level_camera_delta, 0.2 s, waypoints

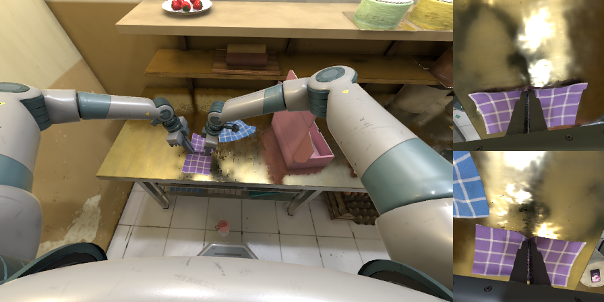R -91 657 457, -25 97 2, -8 0 -100, 5. L -170 657 469, 24 97 -2, 8 0 100, 4. Base. Head 3 54. Camera 673, 0 81 58, 100 0 0

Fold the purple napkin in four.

R500502497500500500502 L499502497500500500502 B500500500
